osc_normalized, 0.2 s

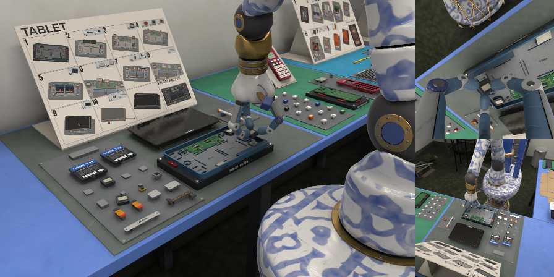R 411 -102 47, 3 -9 -100, 89 46 -2, 23, tips 0 -20 132, 17 9 132, -17 9 132. Base. Camera -84 497 419, 65 -61 -45, -68 -73 -1

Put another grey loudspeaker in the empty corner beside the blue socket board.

[-0.009, -0.045, -0.041, -0.005, -0.003, 0.001, 0.89, 0.000, 0.000, 0.000, 0.006, -0.002, 0.001, -0.005, -0.007, 0.006, 0.000, 0.000, 0.000]
